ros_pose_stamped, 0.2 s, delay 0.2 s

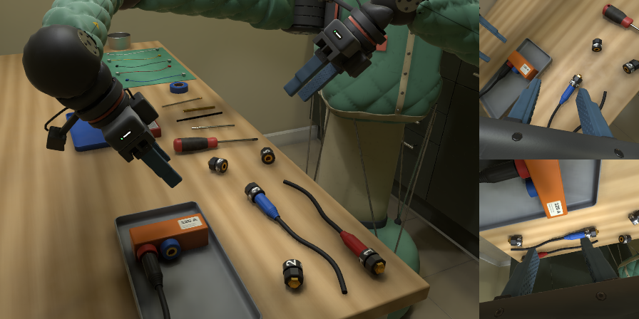R 866 -408 153, -29 48 -83, -85 -53 -1, 56. L 703 -224 228, 8 -66 -74, -81 39 -44, 48. Camera 1427 -209 493, -86 -14 -48, -16 99 1
right_pose: {position: {x: 0.8664, y: -0.4080, z: 0.1532}, orientation: {x: -0.836, y: 0.463, z: 0.255, w: 0.146}}
right_gripper: {position: 0.0557}
left_pose: {position: {x: 0.7033, y: -0.2242, z: 0.2283}, orientation: {x: 0.442, y: -0.822, z: 0.334, w: 0.130}}
left_gripper: {position: 0.0477}

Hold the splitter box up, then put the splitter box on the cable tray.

finished: true
